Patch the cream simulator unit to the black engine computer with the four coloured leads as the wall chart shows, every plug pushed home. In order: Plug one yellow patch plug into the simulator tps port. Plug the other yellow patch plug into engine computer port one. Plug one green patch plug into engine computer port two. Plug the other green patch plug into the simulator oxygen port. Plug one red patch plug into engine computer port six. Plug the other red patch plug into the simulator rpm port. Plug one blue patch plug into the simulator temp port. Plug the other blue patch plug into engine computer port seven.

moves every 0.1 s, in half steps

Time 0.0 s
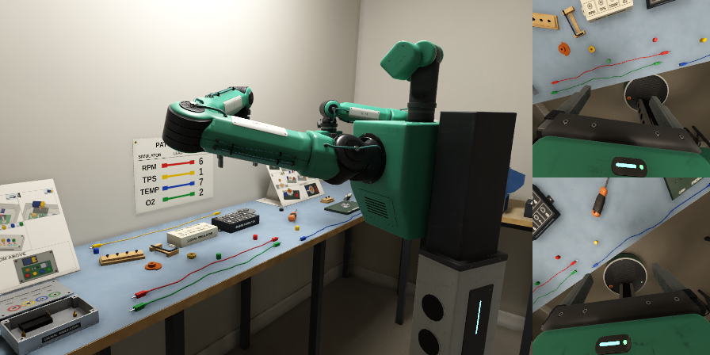C511 R565558633500600500590500543110e657514642 L479550552500600500590499543110e457514463

R503498499 L503498499
B501503503
B505512512
B509524525
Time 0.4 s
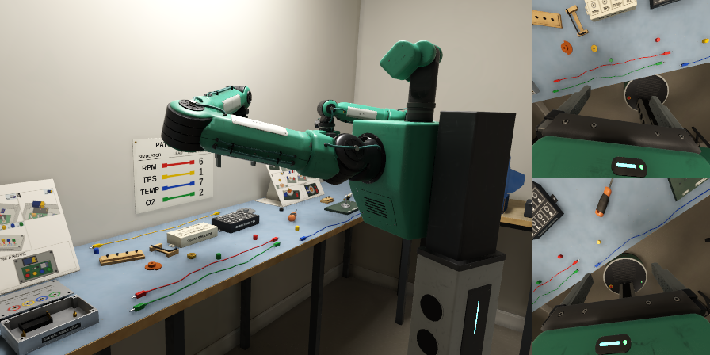C511 R560558632500600500589501545110e653514643 L476549549500600500589500546110e455514460

B513536536
B516547546
B519555554
B520560560
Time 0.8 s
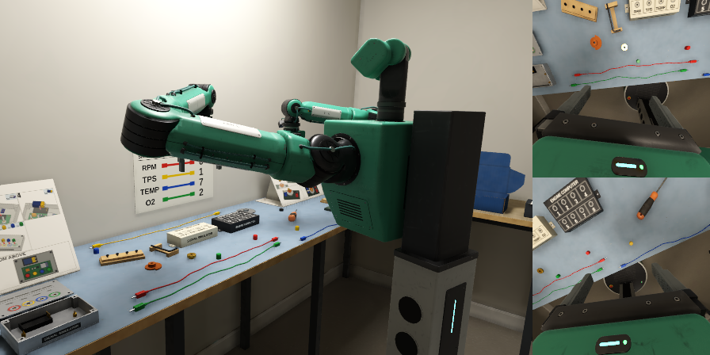C511 R519558620500600500582500557110e615514644 L448550526500600500582499558110e443514438

B520563563
B520562561
B519559559
B517553553
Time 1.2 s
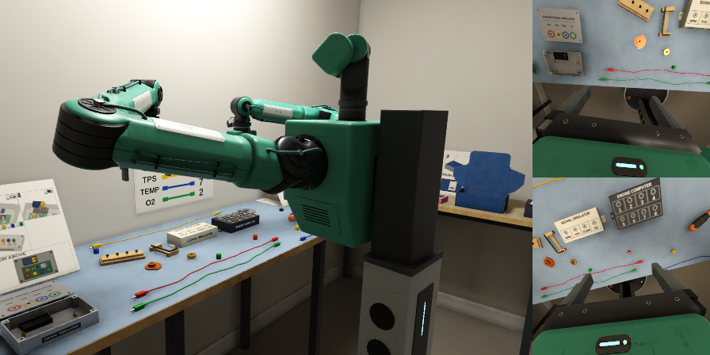C511 R478558599501600500572500569110e563514637 L422550495501600501572499570110e430514404

B515544545
B512534535
B508522523
B504510510
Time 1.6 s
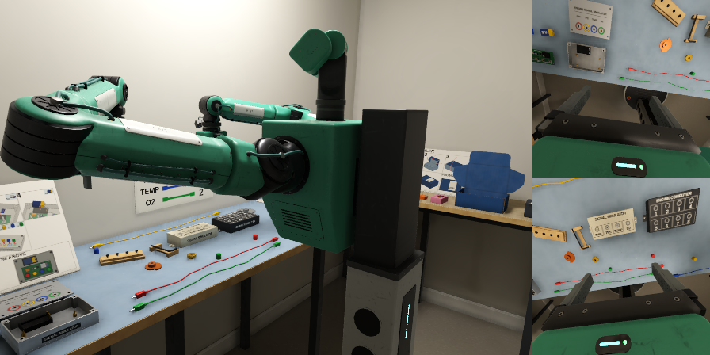C511 R452558581501600500564499577110e534514629 L408550471501600501564499577110e425514383

hold
hold
hold
hold
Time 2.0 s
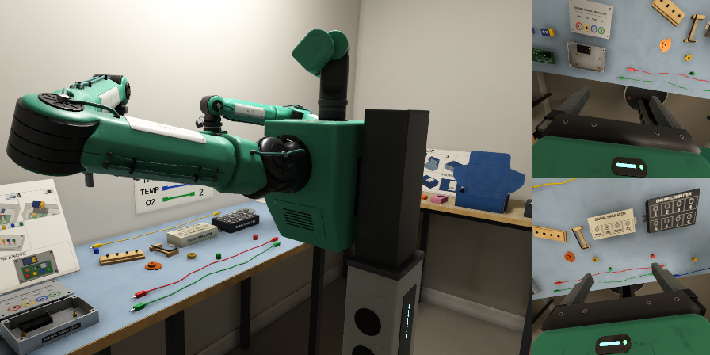C511 R453558582500600500564500577110e533514629 L409550472500600501564500577110e425514382

hold
hold
hold
hold
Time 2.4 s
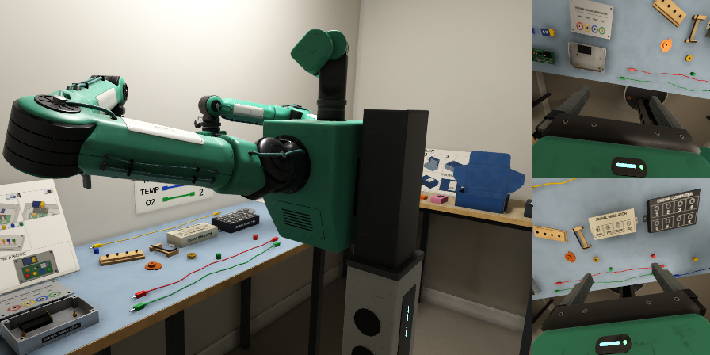C511 R452558582500600500564500577110e532514628 L408550472500600501564499577110e425514382

hold
hold
hold
R501500496497500501500
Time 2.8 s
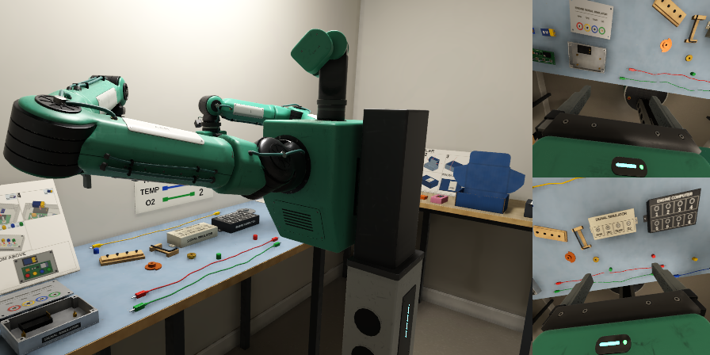C511 R452558582500600500564500577110e532514628 L408550472500600501564499577110e425514382

R501502490493502502500
R498504482489504502500e500500500
R494506475484506505500e500500500
R491506465479510506500e500500500
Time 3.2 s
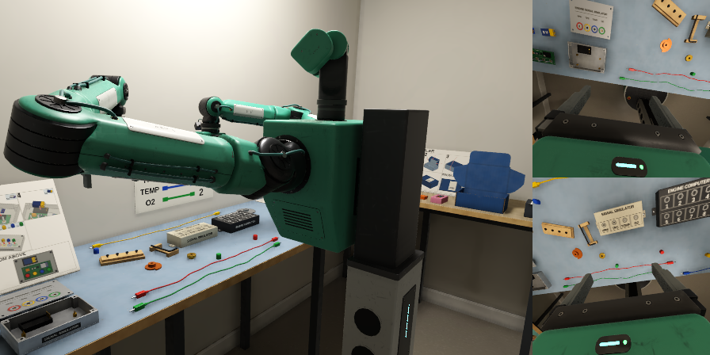C511 R451559577498600490567509574110e532514629 L408550472500600501564499577110e425514382

R489508458473512506500e501508503
R485504451466514505500e501508503
R481502445462518506500e501508503
R478498442458522505500e503508503
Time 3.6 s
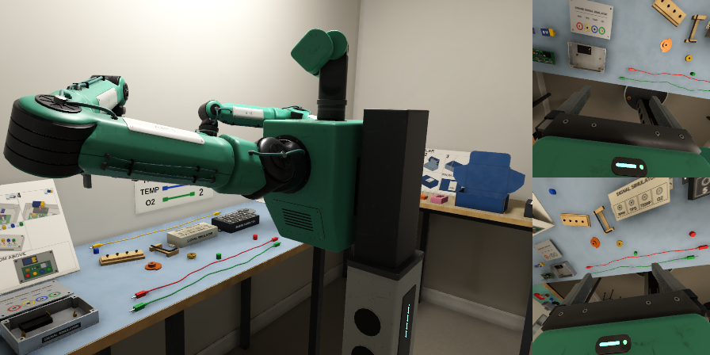C511 R447561568493595470573525563110e533515629 L408550472500600501564499577110e425514382

R474492440454528505500e503508503
R467482440450532504500e503508503
R462474445446536503500e503508503
R454468450441542501500e506516506
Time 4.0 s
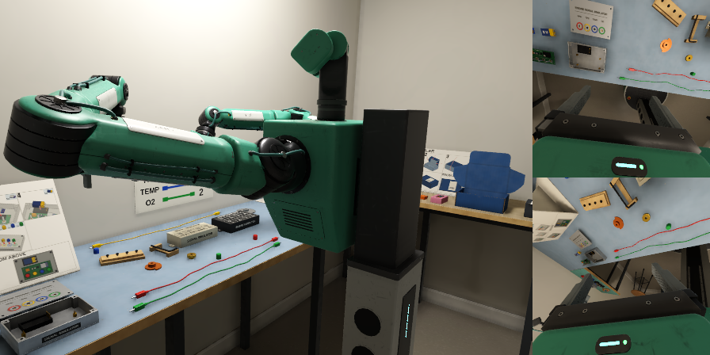C511 R439557554478576439585546527110e534516630 L408550472500600501564499577110e425514382

R446462460439548498500e506516506
R441456476438552496500e506516506
R432452494434556495500e508516507
R427454515433562492500e510516508
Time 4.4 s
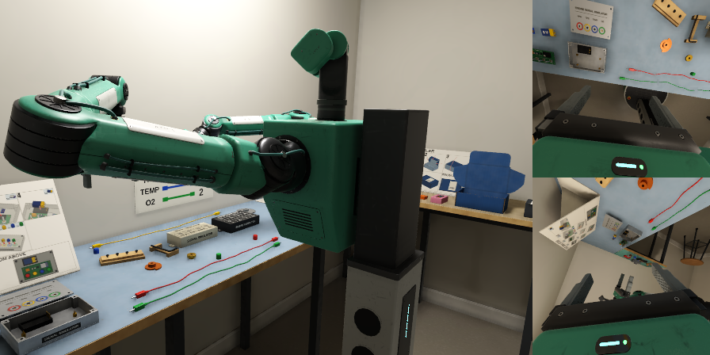C511 R425548551453546424586542472110e535518631 L408550472500600501564499577110e425514382

R423460539432566488500e507510504
R421470564431570485500e505512504
R424484586434574484500e508518507
R431500610435578480500e508518507
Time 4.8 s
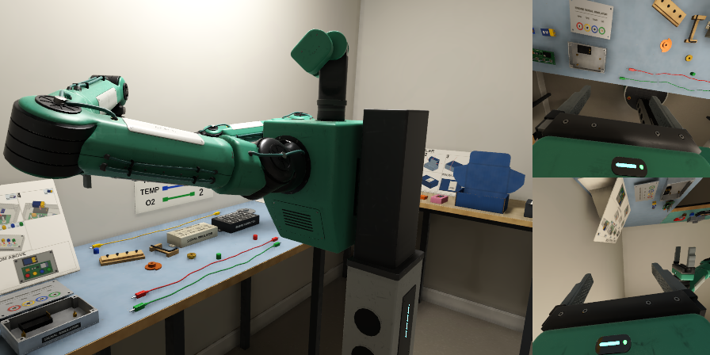C511 R408544565421520443560506420110e537520632 L408550472500600501564499577110e425514382

R444518629438580479500e510518508
R459540645440582477500e505514504
R478560651443582474500e507512504
R497576657445584475500
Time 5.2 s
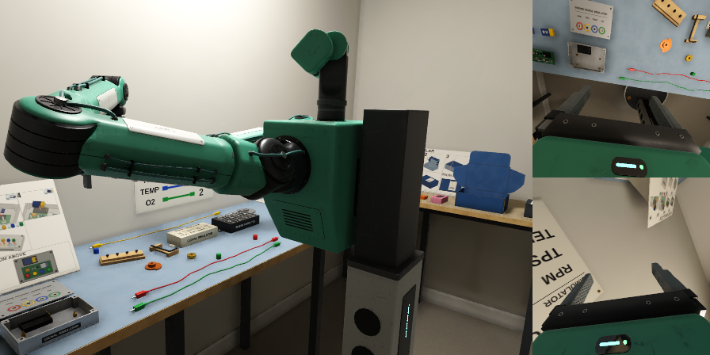C511 R400554595403520488504462407110e539523633 L408550472500600501564499577110e425514382

R521592657450586472500
R546604651455586472500
R567608637460582469500
R588610621466580469500e502506501
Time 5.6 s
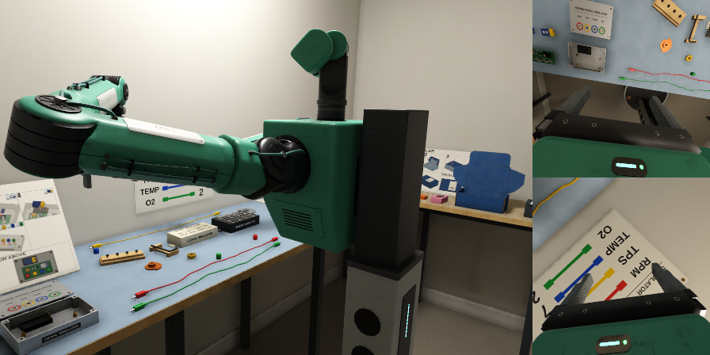C511 R411575626417543535445443439110e541525635 L408550472500600501564499577110e425514382

R601604606473578468500e500502500
R608588585480572466500e496500499
R613574570484566465500e496496499
R613560553491558465500e491488495
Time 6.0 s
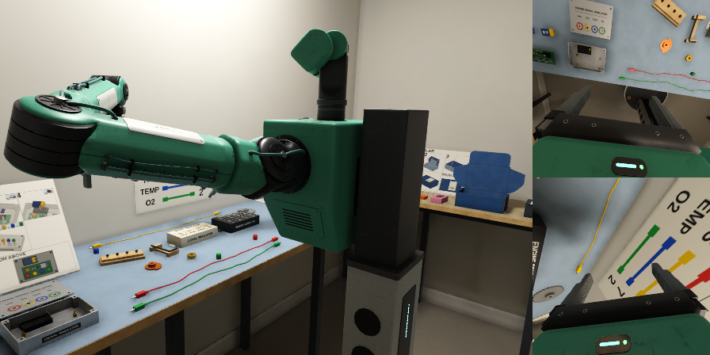C511 R433593643455565561412455483110e542525635 L408550472500600501564499577110e425514382

R610542542494552462500e487486494
R602524530496546461500e484480490
R594510521500540464500e482478490
R583502511501532466500e484482490
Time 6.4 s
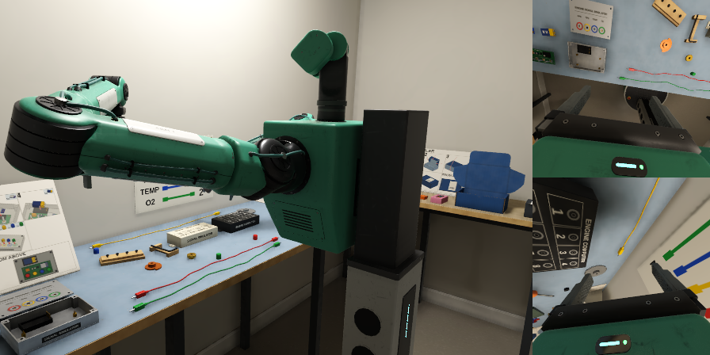C511 R454598649493572569403479513110e540521634 L408550472500600501564499577110e425515382

R574494506500528470500e485486493
R562492504498524474500e487490494
R552492501499520478500e487492494
R540492499499516483500e489494494
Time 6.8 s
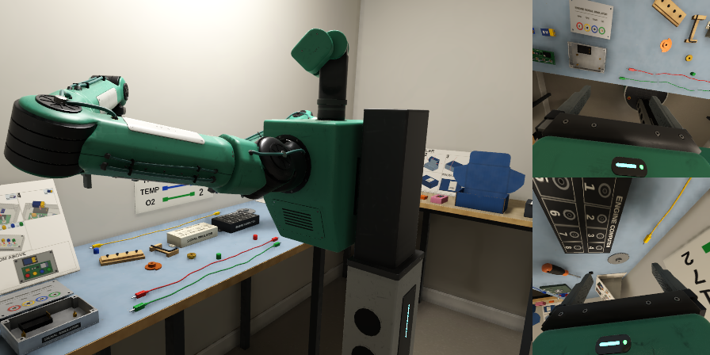C511 R466597649517572567404496529110e539518633 L408550472500600501564499577110e425514382

R530492500500510487500e491494495
R519494500501506492500
hold
hold
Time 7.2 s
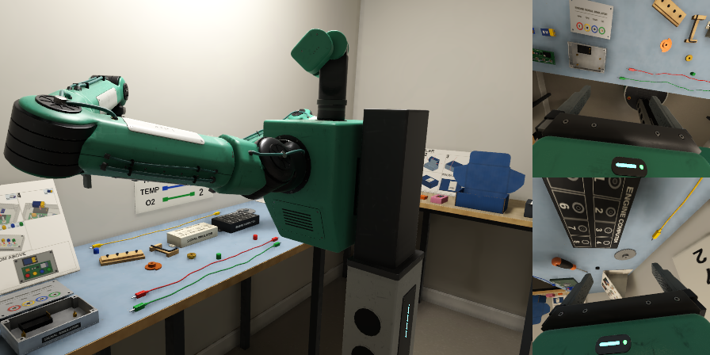C511 R468596649523571567406500533110e538517632 L408550472500600501564499577110e425514382

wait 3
R504498499
R506498500
hold
hold
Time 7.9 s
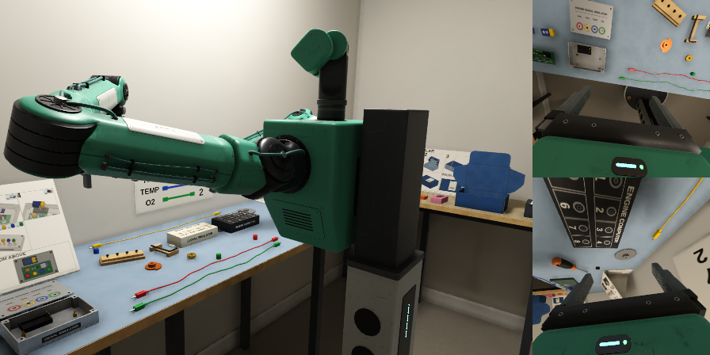C511 R469596649523571567405500533110e539517632 L408550472500600501564499577110e425514382

hold
R499498504500500500485 L494508517497506501485
R493498508500500500470 L485522537493514502470e472472545
R487502513 L476534559489522501500
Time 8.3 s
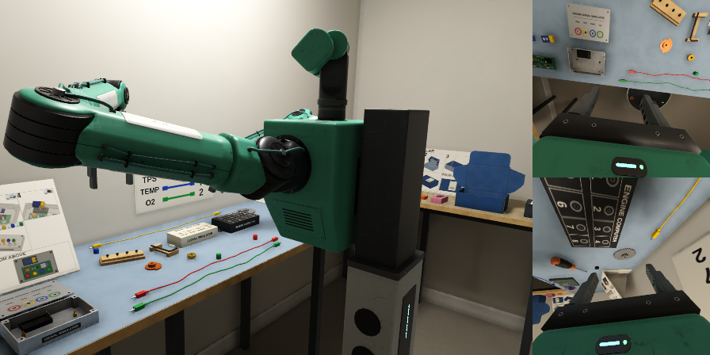C511 R468595650523571567405500533089e538517632 L406552475500600498567501574080e423511386

R485502514499500502475 L468542576487526502484
R484502516 L464546581485530501500
R484500516500500500485 L463550585484534503485
R483502518 L460552586484534503500e461462628
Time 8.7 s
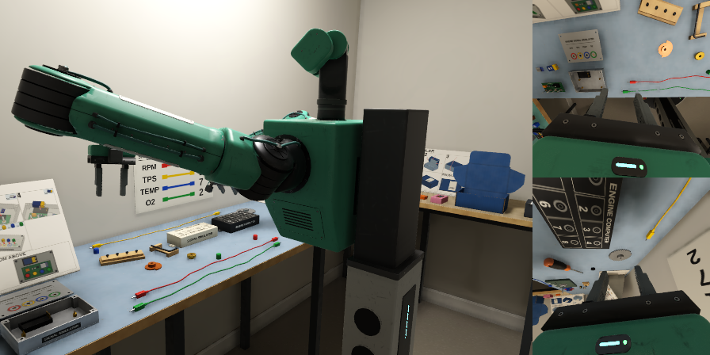C511 R464596654523571567406500533049e535518631 L398564494497599486583510555049e413502406

R483502518500500500485 L460550586482534502485e466470632
R483504518 L461548584482536502500e470486631
R482504515 L462548582482536502500e476496627
R482504515 L462546576484536503500e480512620
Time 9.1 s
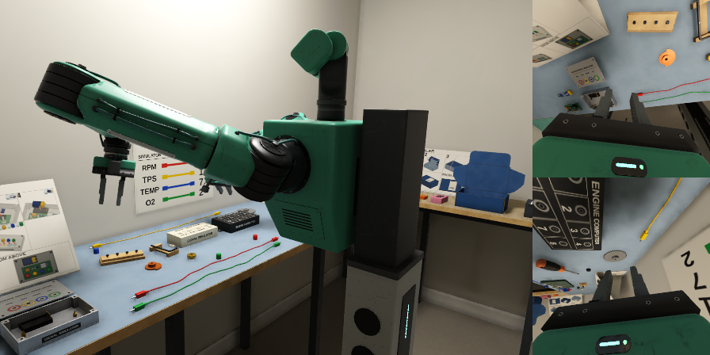C511 R459598657524571566406501533034e532520630 L389575512492596474594516530034e407498433

R484502516 L462544574484536503500e480536609
R485506514 L465544573484536503500e485542607
R483508513 L465542571482536502500
R484508516 L467538567482536504500
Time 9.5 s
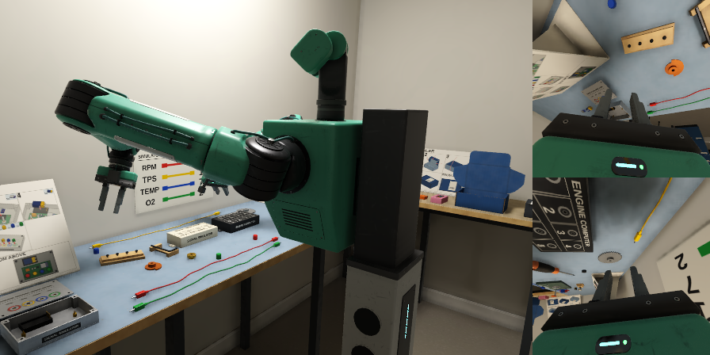C511 R455599661524571566406501533034e529522628 L381585527483592466598519502034e404504455

R484508516 L467538565484536505500
R485508514 L469536561484536503500
R483510511 L467536559482536502500
R485512514 L469534555482536502500e518534589
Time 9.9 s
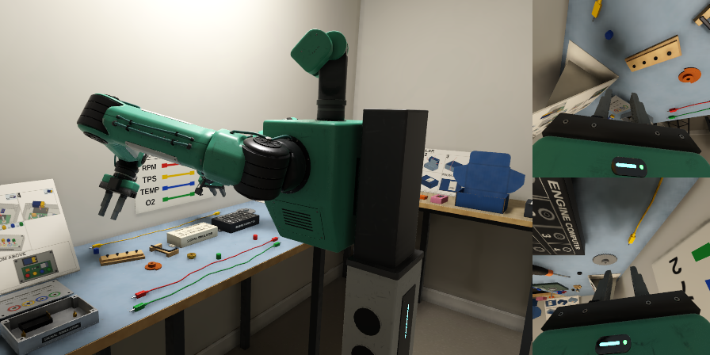C511 R452601664524571566406500533034e526525627 L375592539473588461596519478034e406511474

R487512514 L471532554484536503500e521532581
R485512512501500503500 L472530552484536503500e520540572
R486516510 L475530549482536502500e517554561
R489518509 L474530544482536502500e519554557
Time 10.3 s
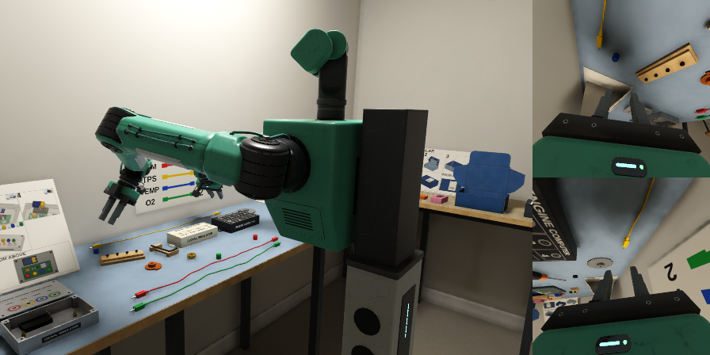C511 R448605667523571567406500533034e522529625 L369601552460582458585515449034e410519488

R489518509 L477530543482536502500
R489516509 L478526541484534505500
R491518508 L480524540484536505500e518554540
R493520508 L481524536484536503500
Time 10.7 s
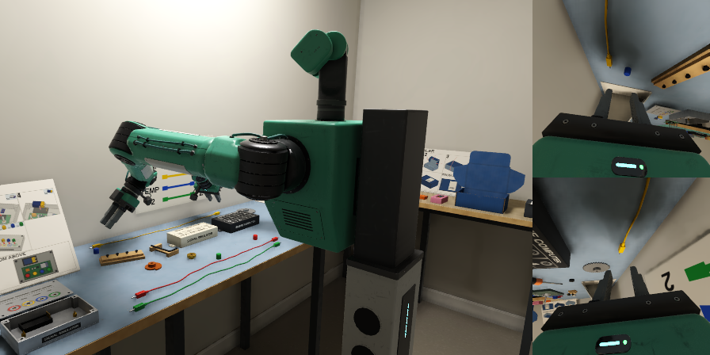C511 R446610669523571567406500533034e519533623 L364607561448576460568508427034e413528497

R492520506 L483524530483534501500
R492520504 L483520530485532501500
R497516503e482516485 L487520525487528502500
R499512502 L490520524493516502500
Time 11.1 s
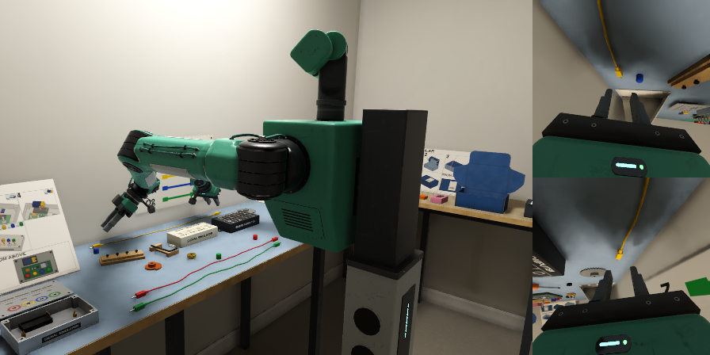C511 R444614671523571567406500533034e517536621 L360612567440571464551500414034e417534503

R500506500 L493520521497508501500e518552523
R501504498 L496514511e512544515
Le506522506
hold
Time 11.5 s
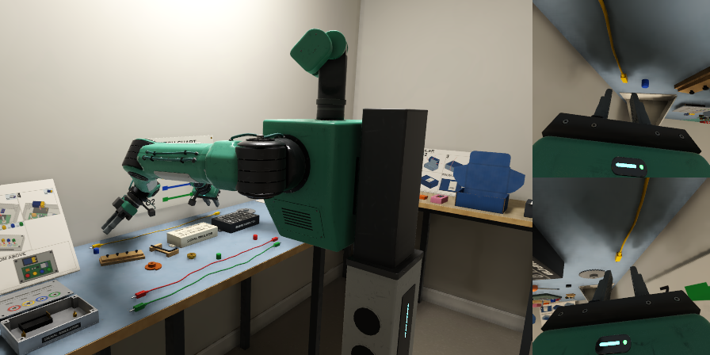C511 R444615671523571567406499533034e516537620 L359615569439571465549500413034e419539505

hold
hold
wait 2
R501496496 L503496497
hold
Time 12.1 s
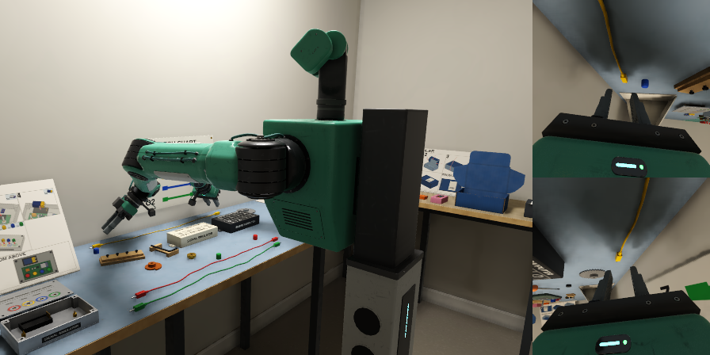C511 R444615670523571567406499533034e516537620 L359615569439571465549500413034e418539505

hold
hold
R510518514 L489520488
R518538527 L480542478500498500500
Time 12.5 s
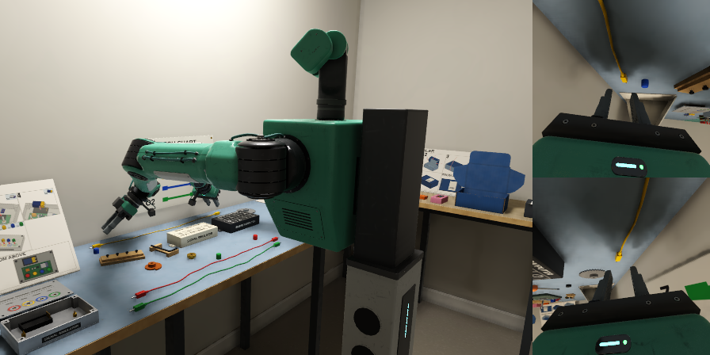C511 R444616671523571567406499533034e516538620 L359616569439571465549500413034e418540505

R519548530500502500500 L476550477
R513542523 L481542483
R509532516 L487532487
R508520509 L493522489
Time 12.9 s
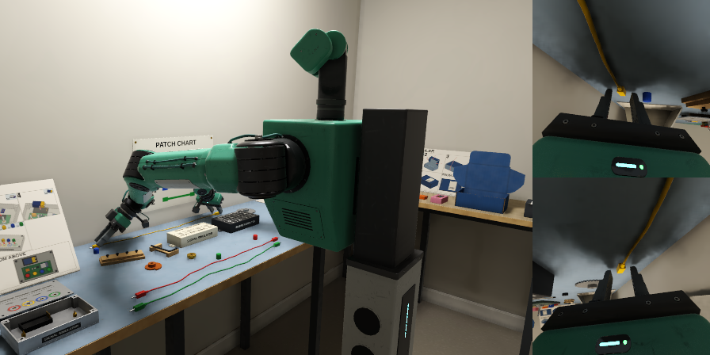C511 R447625677523571566406500534034e516545620 L354626565439571464550499414034e419548505

R506508502 L499508496
L501502496500498500500
hold
R501498498
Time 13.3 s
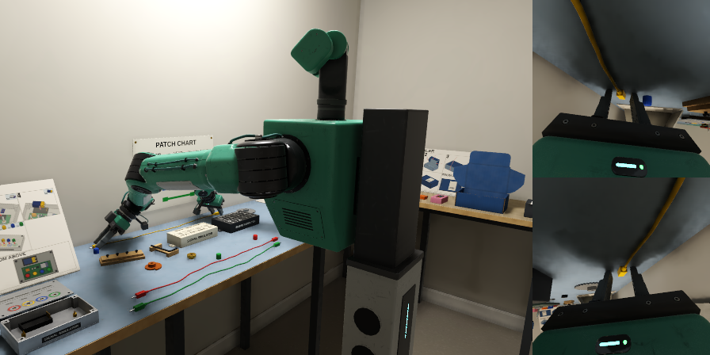C511 R448627677523571567406499534034e516546620 L354627565439571464551500414034e420549505

hold
R501498498500500500466 L501500496500500500466
hold
hold
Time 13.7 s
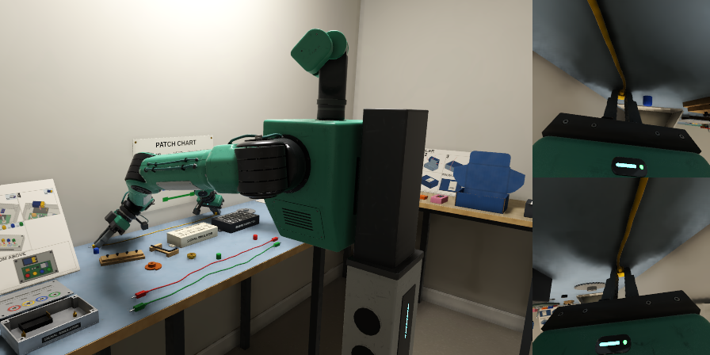C511 R447627678523571566406500534011e516546619 L354627565439571464551500414011e420549505

hold
hold
hold
hold
R502476494 L506478496
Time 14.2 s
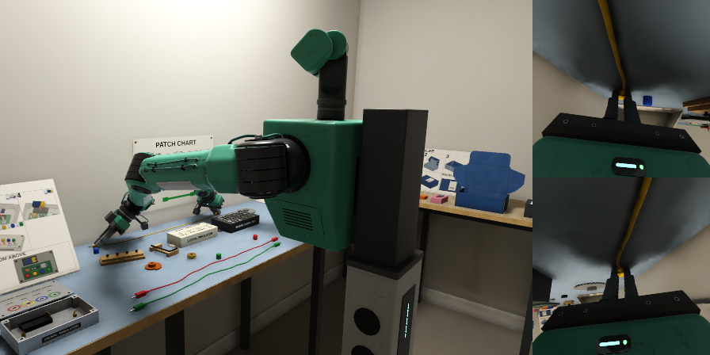C511 R448627678523571566406499534011e516546619 L354627565439571464551500414011e420549505

R503452491 L510454495e492466493
R507426485496504505500 L515428494508496496500e480444478
R510414482490508511500e525444521 L520414492515492493500e472438471
R510404482483514519500e534438524 L520406492522488486500e469436460
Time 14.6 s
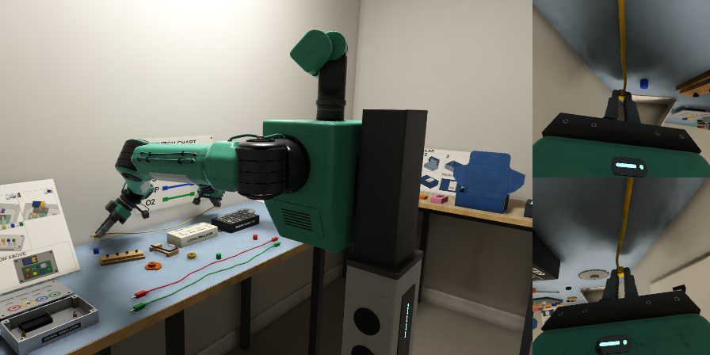C511 R448614675522574564407497536011e521536624 L356615564442574466553503415011e415537500

R508404482479516525500 L519406494527484484500
R508406482478518526500 L517408493529482482500
R508408482478518526500 L519408494529482482500
R508408482478516526500 L521408494529484482500
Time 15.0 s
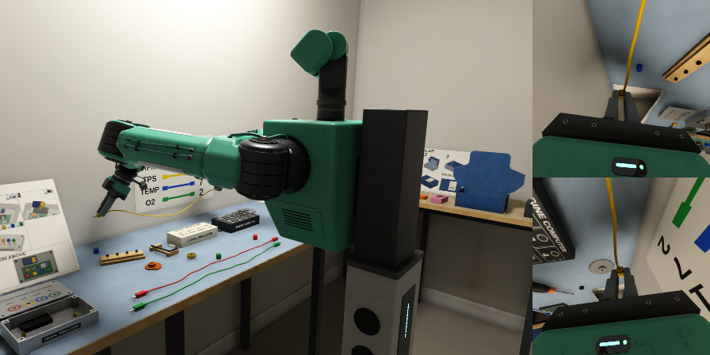C511 R450597672516585551413488547011e532525630 L359598563453585475562511422011e409525488

R508406482476516526500e539462515 L524408498529484482500e487458458
R506410475476516526500 L535414503531482483500e490462461
R504420470478518526500 L544420513531482483500e493472470
R501438465479518525500 L556438523529484482500e496484482
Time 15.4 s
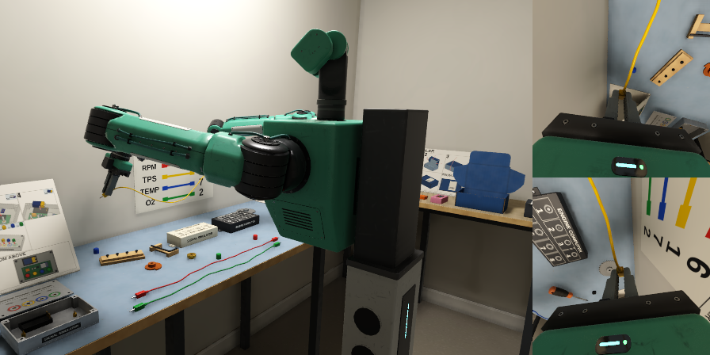C511 R451577667502594533424480561011e542517634 L366577565468594492574520436011e406517478

R496450461476516526500 L567452533529484482500e498490489
R495472460476516526500 L577474541529484482500e498502495
R493488459478516526500 L580490544529482482500e497512501
R491502459478518526500 L581502549529482482500e497520501
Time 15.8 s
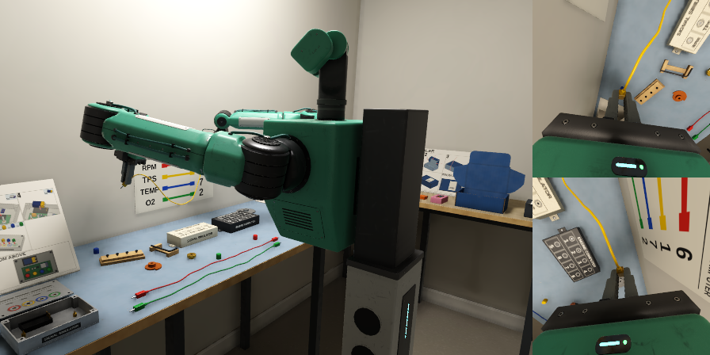C511 R450571660489597520434478572011e550517636 L379571572479597507583522448011e405515475

R490506461476516526500 L579506548529484482500e497522503
R490508461476516526500 L581510549531484483500e496524505
R491508459478516526500 L579512548531484483500e496530505
R491510457478518526500 L579512548531484483500e497530503
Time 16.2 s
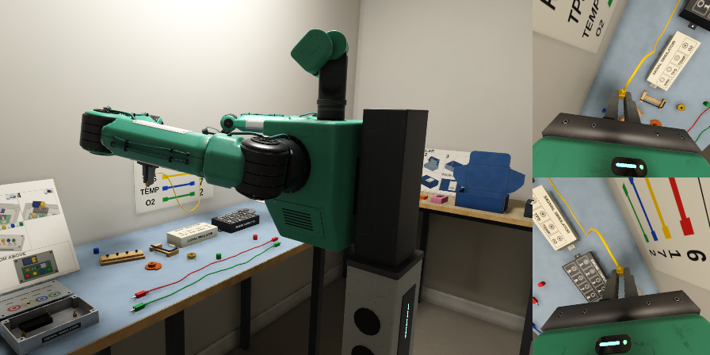C511 R447573651470595506450480584011e557522639 L398573584489595528592520466011e404520474

R493512459478516526500 L579514546531484483500e497532508
R495520460476516526500 L580522544531484483500e497536508
R497528459476516526500 L576532538529484482500e497542503
R503546461478518528500 L569548526529484482500e494550492
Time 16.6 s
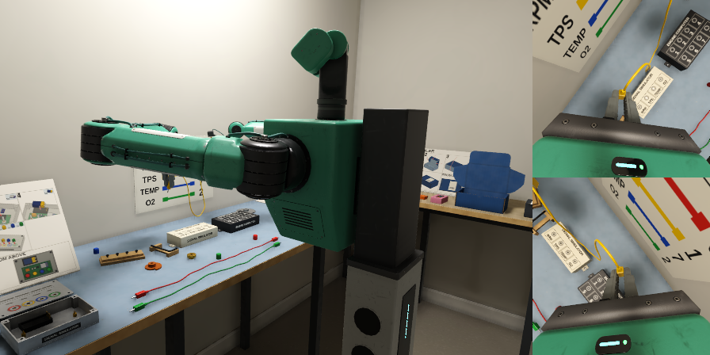C511 R446578642453588495464486592011e565528641 L414577594496588547597514481011e404526475

R510562463478518528500 L560564510531484483500e491560478
R522574467478516526500e528536505 L547576491531484483500e489570463
R530574468479514525500e559556501 L539576477529484482500e490574450
R539566465482512521500e562562498 L540566463524486485500
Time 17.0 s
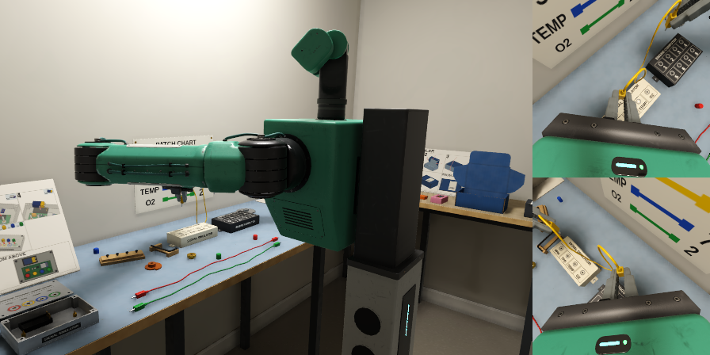C511 R448590637438578490477494597011e577538642 L424590594499578562600506494011e402539468

R547556461486510516500e556546496 L545552460518490489500
R536540468 L538540469510496495500
R525542477497502503500 L527542477
R513538487 L511536487
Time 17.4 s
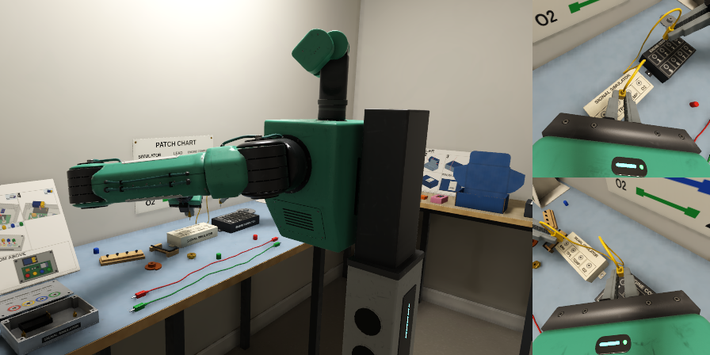C511 R457603629430570488483500599011e586545642 L432603587500571571600500500011e401550461

R506528496 L502528494
R503514497 L501514496
hold
hold
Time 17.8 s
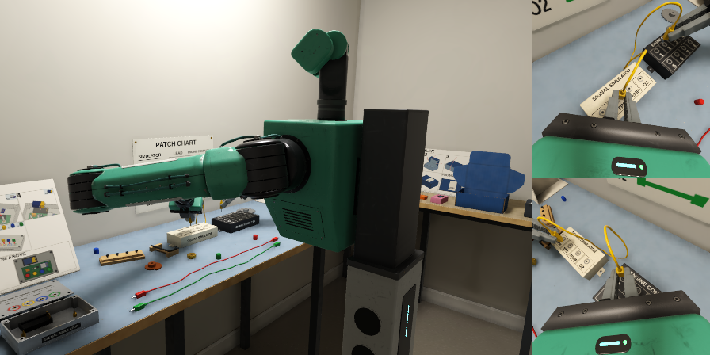C511 R458607629430570487483501599011e587546641 L433607587500571571600500500011e402552461

hold
hold
hold
R499498497
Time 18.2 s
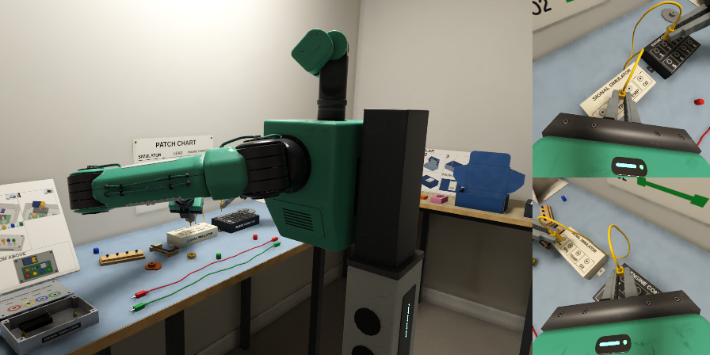C511 R458607629430570487483501599011e587546641 L433607587500571571600500500011e402552461

hold
R499498497
hold
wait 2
R501516496 L496508499
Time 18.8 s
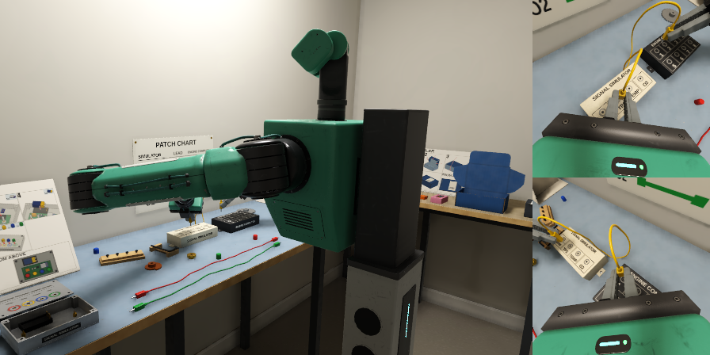C511 R457607629430570487483501599011e586546641 L433607587500571571600500500011e402552461

R504532495 L494518498
R504534495 L496522499
R501522498 L499518497
R501510498 L501512498
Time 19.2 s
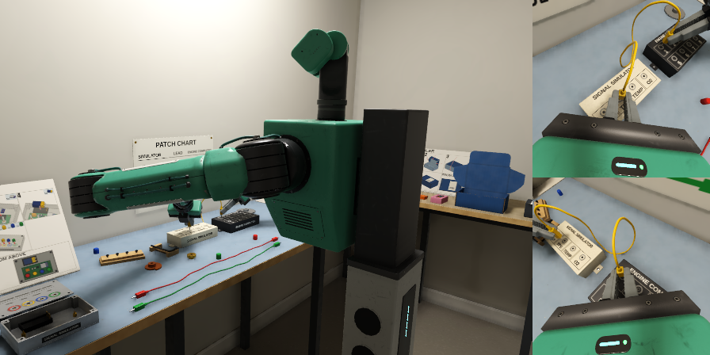C511 R458614629430570487483501599011e586549641 L432611587500571571600500500011e402555461

R501508496 L501508498
R501508496 L501508498
R501508498 L501508498
hold
